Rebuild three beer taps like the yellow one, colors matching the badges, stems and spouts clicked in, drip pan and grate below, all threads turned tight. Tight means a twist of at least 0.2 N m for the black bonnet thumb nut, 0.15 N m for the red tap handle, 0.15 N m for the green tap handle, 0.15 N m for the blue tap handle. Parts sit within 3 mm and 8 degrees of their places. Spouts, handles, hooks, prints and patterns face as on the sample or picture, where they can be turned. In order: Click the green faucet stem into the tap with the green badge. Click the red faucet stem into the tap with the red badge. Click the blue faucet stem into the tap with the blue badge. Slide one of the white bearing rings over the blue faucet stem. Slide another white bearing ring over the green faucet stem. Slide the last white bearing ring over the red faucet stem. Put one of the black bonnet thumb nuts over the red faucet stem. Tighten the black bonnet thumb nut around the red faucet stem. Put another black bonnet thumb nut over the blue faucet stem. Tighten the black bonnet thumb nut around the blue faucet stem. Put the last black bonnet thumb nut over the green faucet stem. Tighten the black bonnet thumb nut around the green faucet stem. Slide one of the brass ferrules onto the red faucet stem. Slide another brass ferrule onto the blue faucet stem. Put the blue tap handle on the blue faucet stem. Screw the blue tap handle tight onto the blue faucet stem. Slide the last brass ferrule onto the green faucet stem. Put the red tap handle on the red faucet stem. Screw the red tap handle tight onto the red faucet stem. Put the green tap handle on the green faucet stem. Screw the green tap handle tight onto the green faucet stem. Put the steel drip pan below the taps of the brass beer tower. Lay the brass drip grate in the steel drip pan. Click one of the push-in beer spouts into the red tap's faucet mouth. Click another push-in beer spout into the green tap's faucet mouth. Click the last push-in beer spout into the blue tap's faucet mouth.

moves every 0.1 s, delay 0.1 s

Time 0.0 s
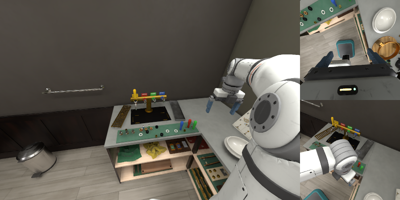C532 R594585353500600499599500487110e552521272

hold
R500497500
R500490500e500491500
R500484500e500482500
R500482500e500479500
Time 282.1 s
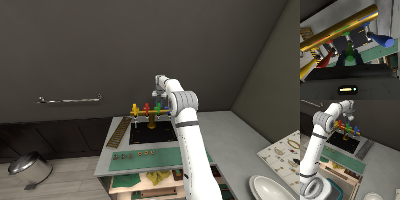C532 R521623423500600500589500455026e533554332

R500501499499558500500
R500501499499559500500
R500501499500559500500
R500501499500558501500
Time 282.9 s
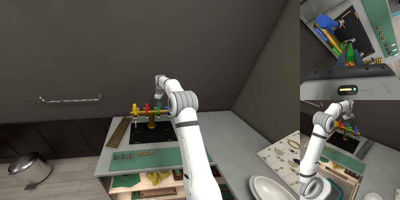C532 R522623423500600500451500413026e533554332

R500501500500534500500
R500501500500513500500
hold
hold
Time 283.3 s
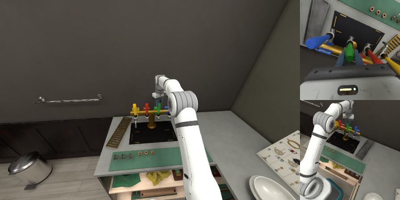C532 R521623423500600499414500448026e533555332

R500501500500500500510
R500501499500500500508
hold
hold
R500499500500495500500
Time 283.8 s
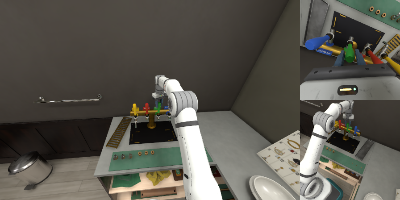C532 R521624423500600499414500449034e533555332

R500499500500476500500
R500500500500455500500
R500500500500444500500
R500499500500441501500
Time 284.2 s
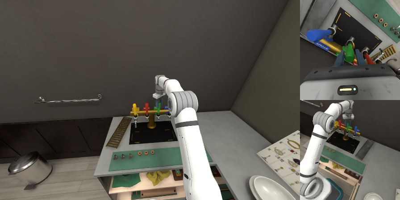C532 R521624423501600499436500423034e533555332

R500499500500441501500
R500499500500442500500
R500500500500442500500
R500500500500441500500
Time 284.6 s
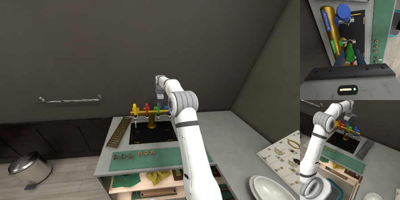C532 R521623423500600499517499401034e533555332

R500500500500441500500
R500499499500442500500
R500499499500442500500
R500500500500442500500
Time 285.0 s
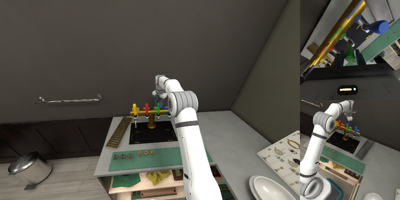C532 R521623423500600499591500458034e533554332

R500500500500442500500
R500500500500441500500
R500499500500441500500
R500499500500442500500
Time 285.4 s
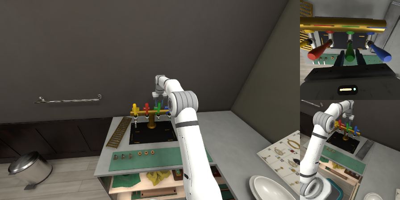C532 R521623423500600499595500531034e533555332

R500500500500442500500
R500500499500441500500
R500500499500441500500
R500499500500442500500
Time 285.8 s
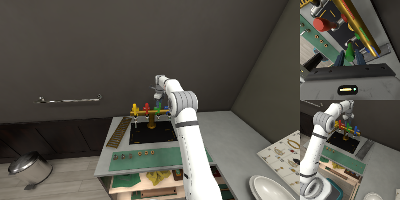C532 R521623423500600499538501593034e533555332

R500499500500442500500
R500500500501442500500
R500500499501442500500
R500499499500441500500
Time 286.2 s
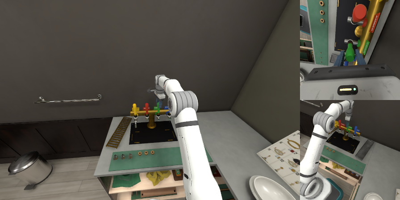C532 R521623423500600499455501589034e533555332

R500499500500441500500
R500500501500446500466
R500500500500466500500
R500499499500487500500
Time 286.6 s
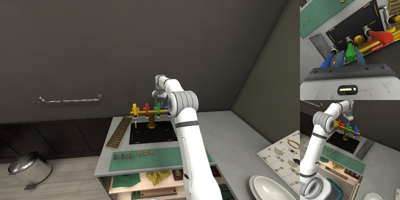C532 R521623423500600499403500526033e533555332

hold
hold
hold
R500499500500524500500
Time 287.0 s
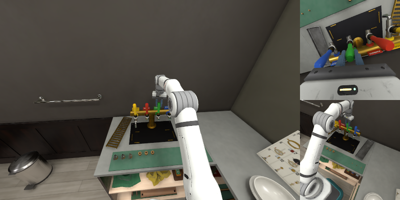C532 R521623423500600500401500514026e533554332

R500500499500548500500
R500500499500558500500
R500500499500558500500
R500500499500558500500
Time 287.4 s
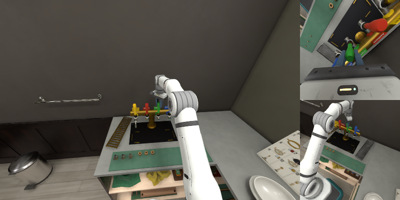C532 R521623423500600499431501572026e533554332

R501500499500558500500
R501500499500559500500
R501500499500559500500
R501500499500558500500
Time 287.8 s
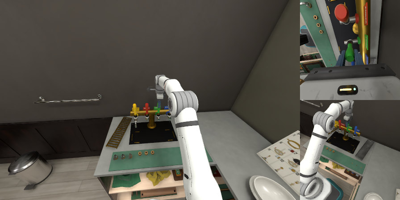C532 R521623423500600499510501600026e533554332

R501500499500558500500
R501500499500559500500
R501500499500559500500
R500500499500558500500
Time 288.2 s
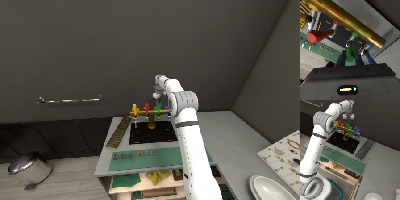C532 R521623423500600500582500558026e533554332

R500500499500558500500
R500500499500559500500
R500500499500559500500
R500500499499558500500
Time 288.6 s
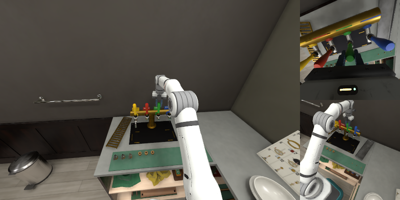C532 R521623423500600500594500465026e533554332

R500500499499558500500
R500500499500559500500
R500500498500559500500
R500500499500558500500
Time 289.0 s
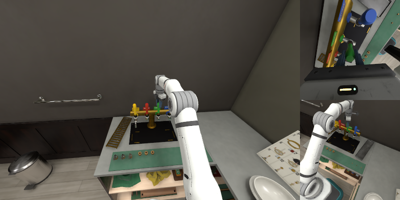C532 R521623423500600500545500410026e533554332

R500500499499558500500
R500500499499559500500
R500499499500559500500
R500499499500558500500
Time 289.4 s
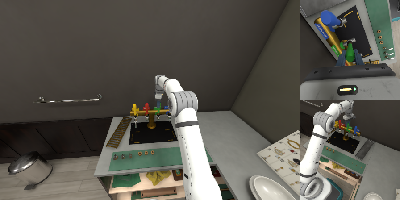C532 R521623423500600500461500408026e533555332

R500499499500554500500
R500499499500535500500
hold
R500499499500502500500
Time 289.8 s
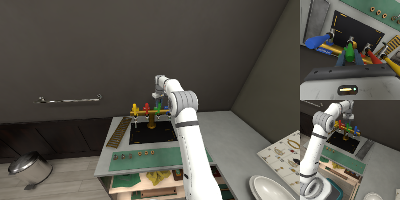C532 R521624423500600500414500448026e533554331

hold
R500499499500500500510
R500499499500500500508
hold
R500500500
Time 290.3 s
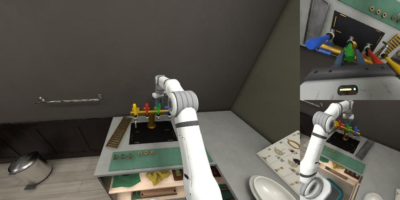C532 R521623423500600500414500449034e533554332

R500500500499496500500
R500500500499476500500
R500500500500455500500
R500500500500444500500
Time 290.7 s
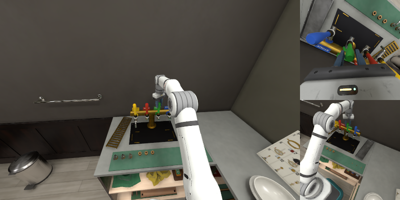C532 R521623423500600499429500430034e533555332

R500500500500442500500
R500500500500441500500
R500500500500441500500
R500499499500442500500
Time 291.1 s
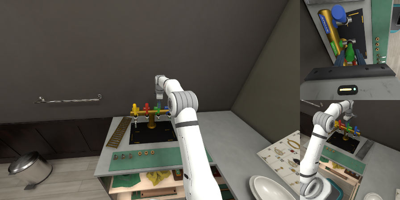C532 R521623423501600500517499401034e533555332

R500499500500442500500
R500499500500442500500
R500500500500442500500
R500500499499441500500
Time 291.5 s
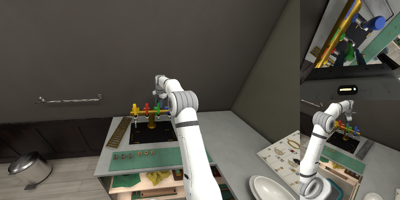C532 R521623423500600500586500448034e533554332

R500500499499441500500
R500500500500442500500
R500500500500442500500
R500499500500441500500
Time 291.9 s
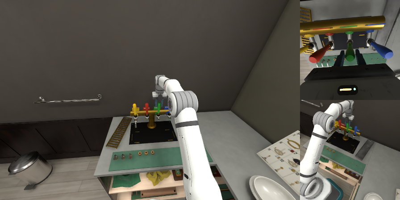C532 R521623423500600499598500521034e533555332

R500500500500441500500
R500500500500442500500
R500499500500442500500
R500499500500442500500
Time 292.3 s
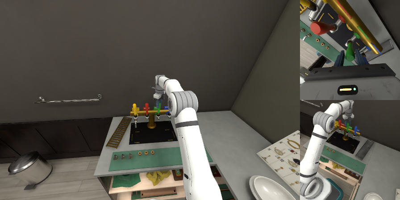C532 R521623423500600499548501588034e533555332

R500500499500442500500
R500500499500441500500
R500500500500441500500
R500500500500442500500
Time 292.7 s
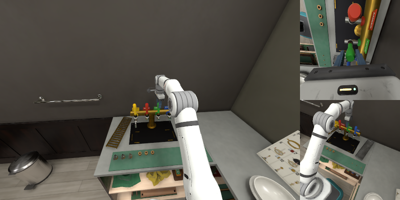C532 R521623423500600499454501589034e533555332

R500500500500442500500
R500499500500441500500
R500499500500445500466
R500500500500466500500
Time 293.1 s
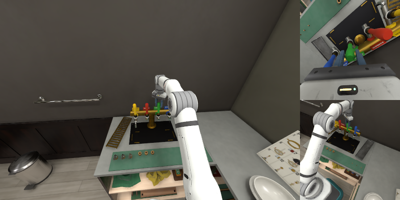C532 R521623423500600499406501534034e533555332

R500500499500487500500
hold
hold
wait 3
R500500499500524500500
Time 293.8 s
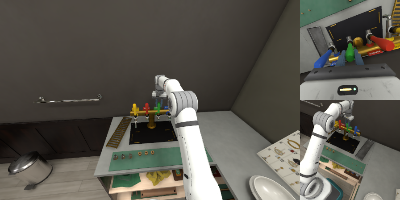C532 R521623423500600499401501514026e533555332

R500500499500548500500
R500500500500558500500
R500500500500559500500
R501500499500559500500
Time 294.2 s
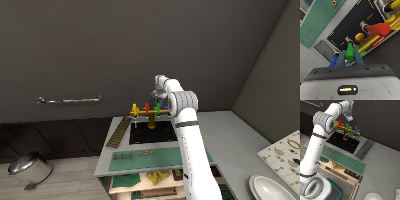C532 R521623423500600499423501564026e533555332

R501500499500558500500
R501500499500558500500
R501500499500559500500
R501500499500559500500
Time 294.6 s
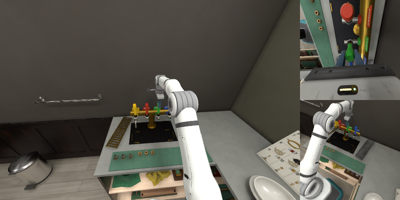C532 R521623423500600499498501600026e533554332

R501500499500558500500
R501500499500558500500
R501500499500559500500
R500500499500559500500
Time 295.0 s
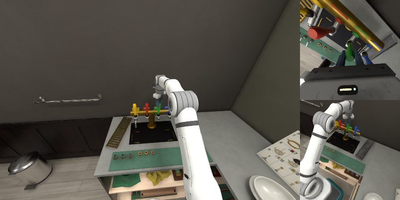C532 R521623423500600500575500566026e533554332

R500500499499558500500
R500500499499558500500
R500500499500559500500
R500500499500559500500
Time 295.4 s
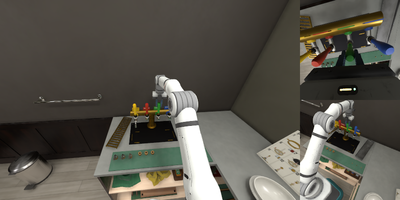C532 R521624423500600500599500486026e533555332

R500500499499558500500
R500500499499558500500
R500500499500559500500
R500500499500559500500
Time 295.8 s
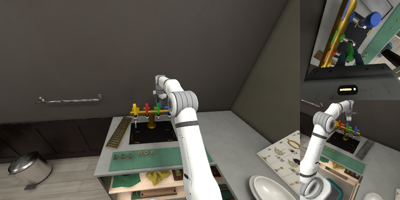C532 R521624423500600500554500416026e533555332

R500500499500558500500
R500500499500558500500
R500500499500559500500
R500500499500559501500
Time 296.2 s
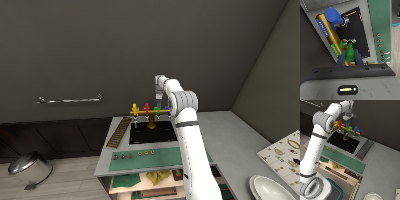C532 R521624423500600500461500408026e533554332

R500500499500554500500
R500500499500534500500
R500499499500513500500
hold
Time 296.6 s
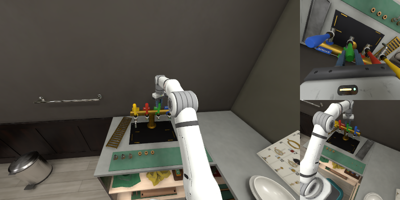C532 R521624423500600500415500447026e533554332

hold
R500499499500500500510
R500499499500500500508
hold
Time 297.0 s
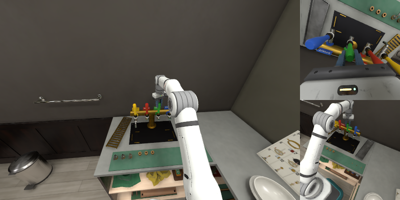C532 R521624423500600500414500449031e533554331

R500500500
R500500501500496500500
R500500500500476500500
R500500500500455500500
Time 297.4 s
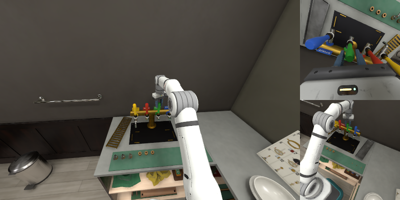C532 R521624423500600500415500447034e533554332

R500499500500444500500
R500499500500442500500
R500500499500441500500
R500500499499441500500
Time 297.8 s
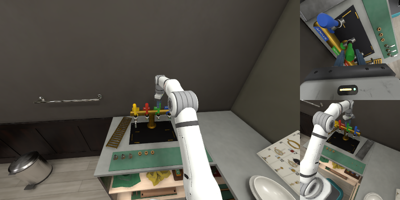C532 R521623423500600500474500404034e533554332

R500499500499442500500
R500500501500442500500
R500500500500441500500
R500500499500441500500
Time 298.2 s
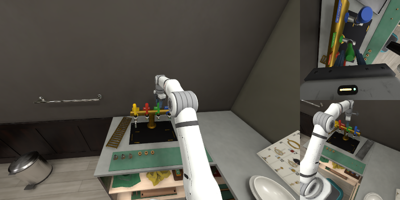C532 R521624423500600499556499417034e533555332

R500500499500442500500
R500500500500442500500
R500499500500442500500
R500499500500442500500
